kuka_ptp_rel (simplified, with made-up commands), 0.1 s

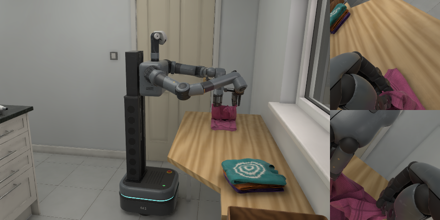R joints 57 46 -31 70 109 -85 -64, 645 -162 154, 0 23 -97, -3 97 23, 0, tips 16 52 118, 24 54 123, 6 57 125, -13 50 121. L joints 79 24 -64 89 87 -70 -12, 520 -148 146, -1 16 -99, -1 99 16, 0, tips 17 -44 120, 24 -58 125, 6 -57 125, -13 -51 121. Torso joints 599. Base. Camera 552 -2085 614, -19 95 -26, 98 20 0

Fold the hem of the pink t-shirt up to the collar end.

R: PTP_REL {A1 -0.57, A2 0.10, A3 0.46, A4 -1.22, A5 0.29, A6 -0.50, A7 -1.58}
L: PTP_REL {A1 0.41, A2 -1.88, A3 -0.58, A4 -2.11, A5 -0.30, A6 0.07, A7 -0.17}
